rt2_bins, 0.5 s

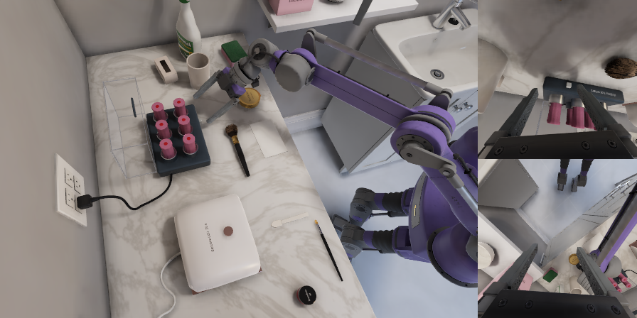R 477 -111 324, 0 0 -100, 0 100 0, 80. L 778 155 47, 51 52 -69, -82 53 -21, 80. Camera 479 592 724, 16 -43 -89, -89 -46 6

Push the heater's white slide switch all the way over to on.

0 128 128 128 128 128 128 0 139 133 115 128 128 128 0
